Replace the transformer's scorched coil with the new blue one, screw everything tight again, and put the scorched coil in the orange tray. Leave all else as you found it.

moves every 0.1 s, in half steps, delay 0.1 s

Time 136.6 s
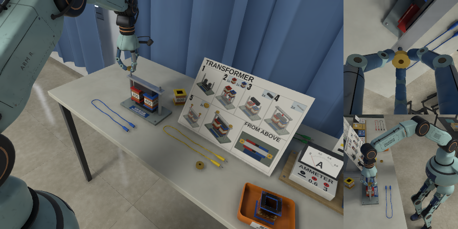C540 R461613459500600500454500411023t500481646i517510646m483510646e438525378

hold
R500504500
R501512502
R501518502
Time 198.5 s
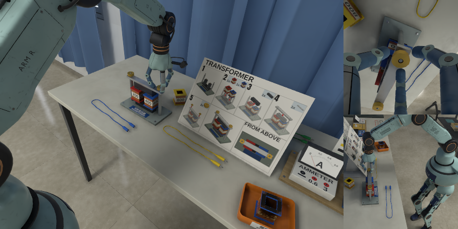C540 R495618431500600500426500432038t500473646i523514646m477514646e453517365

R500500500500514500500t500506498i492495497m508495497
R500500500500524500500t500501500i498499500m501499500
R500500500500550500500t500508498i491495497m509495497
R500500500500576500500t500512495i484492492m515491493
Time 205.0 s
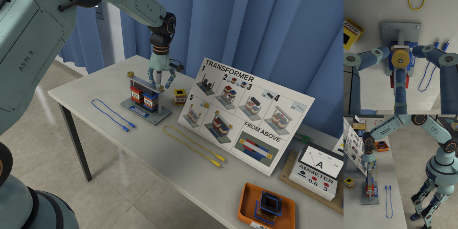C540 R495619431500600500412500453043t500471647i526515647m474515647e453517365

R500500500500460500500
hold
hold
hold
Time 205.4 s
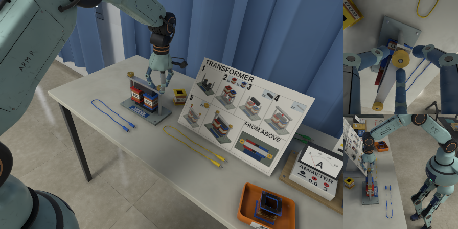C540 R495619431500600500426500432043t500471647i526515647m474515647e453517365

R500500500500504500500t500511500i490494500m510494500
R500500500500508500500t500505498i495497498m506497498
R500500500500514500500t500504500i496498500m504498500
R500500500500524500500t500501499i498499499m502499499
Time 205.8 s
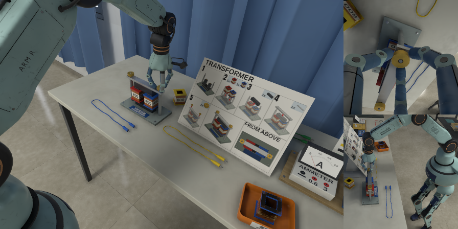C540 R495619431500600500424500435029t500477646i520511646m481511646e453517365

R500500500500550500500t500508498i491495497m509495497
R500500500500576500500t500504500i497498500m504498500
R500500500500596500500t500501500i498500500m502498499
R500500500500608500500t500506497i490495496m509493495
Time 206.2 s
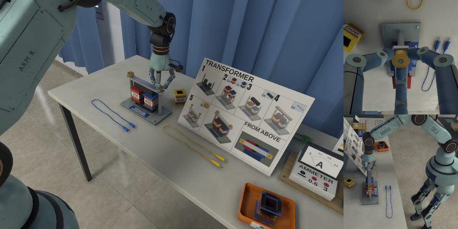C540 R495619431500600500403500474026t500479647i519510646m482511647e453517365

R500502500501612502500t500513493i482491490m516489490
R500500500501614502500t500515493i480490489m519488489
R500500500498614501500m518489490
R500500500498614501500i482490490
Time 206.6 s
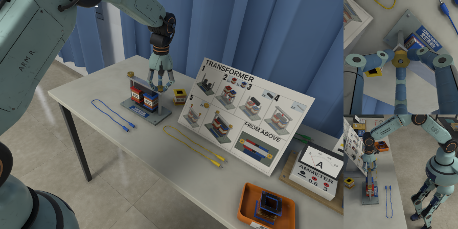C540 R495619431500600500417500555023t500480645i517510646m483510646e453517365

R500498500501612502500
R500498500501612502500
R500500500500612500500
R500500500500612500500
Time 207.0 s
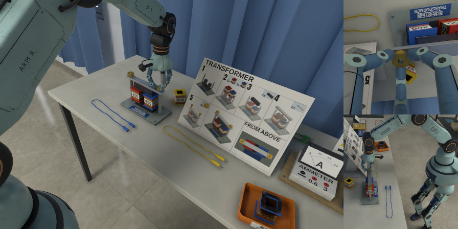C540 R495619431500600500487500599023t500480645i517510646m483510646e453517365

R500498500500612500500
R500498500501612502500
R500498500501614502500
R500498500500614500500
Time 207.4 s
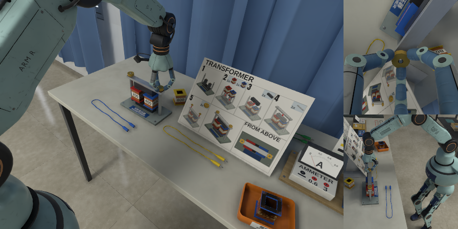C540 R495619431500600500565500576023t500480646i518509646m483510646e453517365

R500498500500614500500
R500498500501612502500
R500498500501612502500
R500498500500612500500
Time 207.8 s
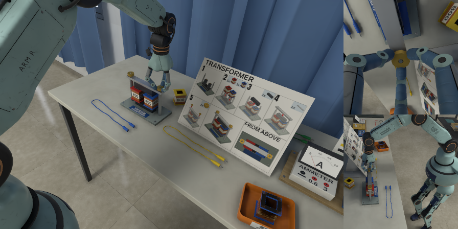C540 R495619431500600500600500490024t500480646i518509646m484511646e453517365

R498498501500614500500i481492489m516488490
R500498500500614500500
R500498500500614500500m515485490
R500498500501614502500i479496490m514483490
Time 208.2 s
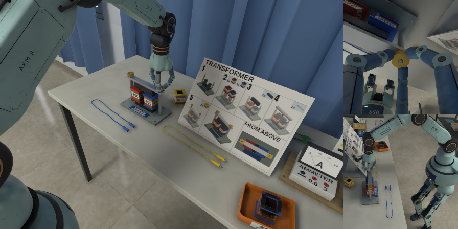C540 R495619431500600500566500425024t500480646i519506645m486514645e453517365

R500498500501614502500i479498491m513481490
R500500500500610500500
R500500500498594501500i478499491m512480490
R496500500498574501500i480502492m511477490
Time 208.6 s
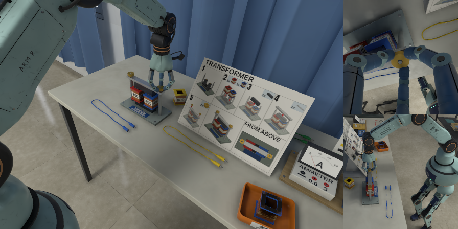C540 R495619431500600500491500400023t500480646i518504644m487516645e453517365

R496500500500542500500i479504492m509475490
Ri479505492m509474489
R496500502500504500500i479506492m508473489
Ri478507492
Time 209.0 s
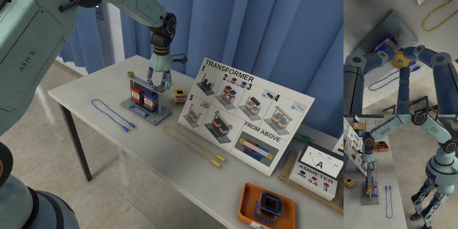C540 R495619431500600500466500406023t500480646i517503644m487516645e453517365

hold
Rt501511495i484503494m509481492
R496498502t500504498i495501498m503494498
R496496502t500499500i502497500m499501500
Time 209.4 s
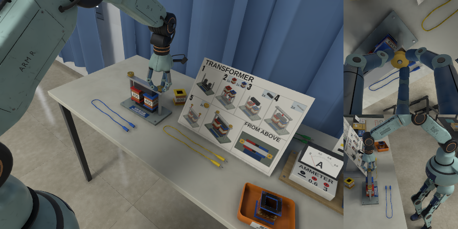C540 R495619431500600500466500406023t500480646i516509645m487516645e453517365

R496494502t500497500i503498500m497502500
R496492502t500496500i504499499m495502500
R498480501500498500500t500483500i515509500m482505501
R499464498500494500500t500481500i521515500m479506501
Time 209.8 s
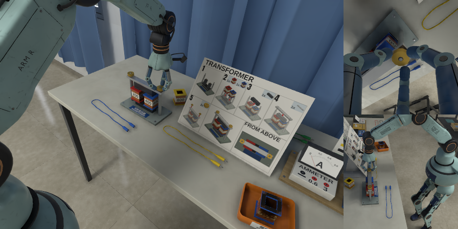C540 R495617431500600500465500406032t500475646i521507645m483518645e453516365

R495440489500482500500t500485500i516513501m483504501
R488418477500466500500i507507500m491501500
R479404466500450500500
R474400459500442500500i499501501
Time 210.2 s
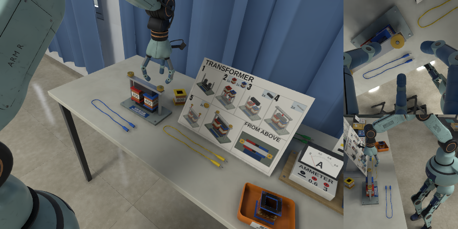C540 R493603428500600501484501401069t500457646i538521646m464522647e450510360

R472408455498454501500
R475422457498470501500
R479448466498484501500
R484474474
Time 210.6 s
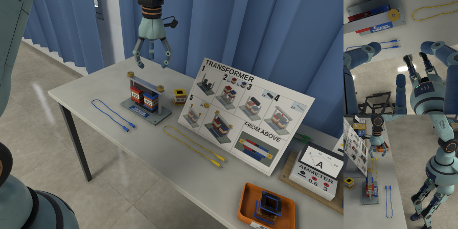C540 R487583418500600501515501401070t500457646i537521647m463522647e442497346

R492492486
hold
R500500500
hold
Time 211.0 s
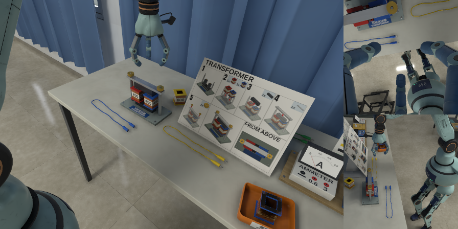C540 R486582416500600500515500401070t500457646i537521647m463522647e441496345

hold
hold
hold
hold
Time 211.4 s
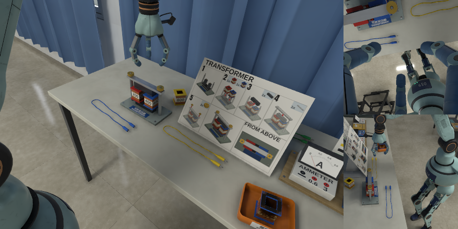C540 R486582416500600500515500401070t500457646i537521647m463522647e441496345

hold
hold
hold
hold
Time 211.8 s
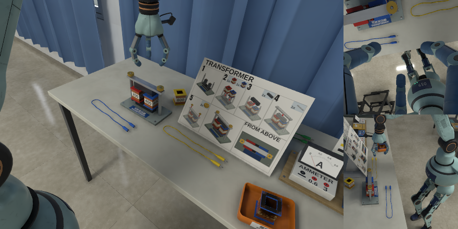C540 R486582416500600500515500401070t500457646i537521647m463522647e441496345

done
